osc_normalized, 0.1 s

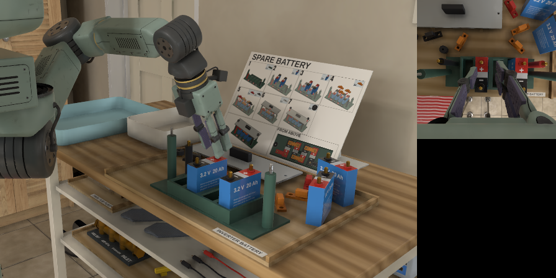R 591 -120 144, 40 0 -92, 1 -100 0, 38. Base. Camera -85 -820 471, 65 69 -31, 73 -68 2

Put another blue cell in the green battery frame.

[0.072, -0.119, 0.040, -0.003, -0.013, 0.050, 0.24, 0.000, 0.000, 0.000]
